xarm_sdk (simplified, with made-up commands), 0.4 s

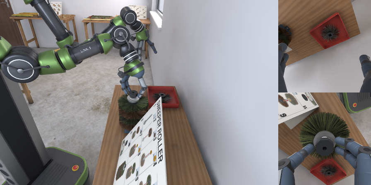R 592 169 212, -1 0 -100, -96 26 1, 45, tips 0 -32 145, 12 30 147, -12 30 146. L 560 480 273, 35 -13 -93, 34 94 0, 126, tips 0 84 140, 12 -83 141, -12 -83 141. Base. Camera 802 -397 601, -26 80 -54, 94 33 3
right.set_servo_cartesian([591.8, 168.7, 212.5, 179.5, -0.3, -105.3])
right.set_gripper_position(301)
right.move_thumb(0.0, -31.8, 145.0)
right.move_index(11.5, 30.4, 146.6)
right.move_middle(-11.5, 29.6, 146.4)
left.set_servo_cartesian([559.9, 479.6, 273.2, -180.0, 22.0, 160.2])
left.set_gripper_position(850)
left.move_thumb(0.0, 83.6, 140.1)
left.move_index(11.5, -83.2, 141.3)
left.move_middle(-11.5, -83.1, 141.4)
base.move(0.0, 0.0, 0.0)

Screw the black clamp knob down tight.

right.set_servo_cartesian([593.0, 169.0, 212.5, 180.0, 0.0, -64.9])
right.set_gripper_position(232)
right.move_thumb(0.0, -24.8, 144.8)
right.move_index(11.5, 23.2, 146.1)
right.move_middle(-11.5, 23.4, 145.9)
left.set_servo_cartesian([560.3, 479.7, 273.0, -180.0, 22.0, 160.2])
left.move_thumb(0.0, 83.7, 140.0)
left.move_index(11.5, -83.3, 141.3)
left.move_middle(-11.5, -83.2, 141.3)
base.move(0.1, 0.1, 0.0)
